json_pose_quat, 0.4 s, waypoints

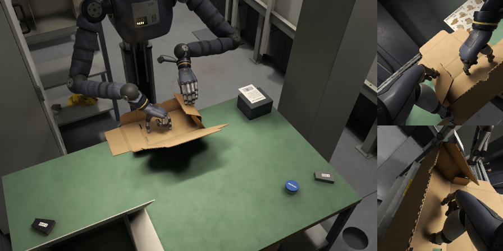R 525 -121 15, 29 -7 -95, 27 96 1, 53, tips 11 0 124, 13 91 125, 6 44 73, -10 41 65, -21 40 58. L 472 26 89, 40 -14 -90, -88 22 -43, 96, tips 15 10 124, 19 -101 126, 4 -103 125, -12 -103 122, -27 -101 104. Base. Camera 1567 -478 1150, -63 30 -71, 43 90 0
{"right": {"position": [0.525, -0.121, 0.015], "rotation": [0.150, 0.136, 0.979, -0.015], "gripper": 0.053, "thumb": [0.011, 0.000, 0.124], "index": [0.013, 0.091, 0.125], "middle": [0.006, 0.044, 0.073], "ring": [-0.010, 0.041, 0.065], "little": [-0.021, 0.040, 0.058]}, "left": {"position": [0.472, 0.026, 0.089], "rotation": [0.120, -0.596, 0.773, -0.183], "gripper": 0.096, "thumb": [0.015, 0.010, 0.124], "index": [0.019, -0.101, 0.126], "middle": [0.004, -0.103, 0.125], "ring": [-0.012, -0.103, 0.122], "little": [-0.027, -0.101, 0.104]}, "base": [0.000, 0.000, 0.000]}

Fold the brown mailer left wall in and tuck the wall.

{"right": {"position": [0.526, -0.125, -0.002], "rotation": [0.140, 0.136, 0.981, -0.020], "gripper": 0.050, "thumb": [0.015, 0.003, 0.124], "index": [0.015, 0.090, 0.126], "middle": [0.006, 0.044, 0.072], "ring": [-0.010, 0.041, 0.064]}, "left": {"position": [0.471, 0.020, 0.077], "rotation": [0.131, -0.579, 0.802, -0.062], "gripper": 0.090, "thumb": [0.015, 0.006, 0.125], "index": [0.021, -0.104, 0.125], "ring": [-0.012, -0.104, 0.122], "little": [-0.028, -0.103, 0.103]}}
